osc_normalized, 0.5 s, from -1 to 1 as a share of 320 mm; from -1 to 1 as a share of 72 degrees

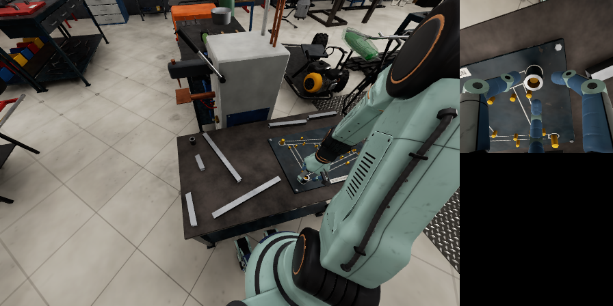R 252 -227 869, -2 0 -100, 71 71 -1, 53, tips 0 -35 146, 29 17 146, -30 17 146. Base. Camera 42 192 1510, 54 -14 -83, -25 -97 0

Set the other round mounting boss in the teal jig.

[0.235, 0.307, 0.071, -0.002, -0.002, -0.007, 0.24, 0.000, 0.000, 0.000, 0.002, 0.003, 0.003, 0.000, 0.000, 0.000, 0.000, 0.000, 0.000]
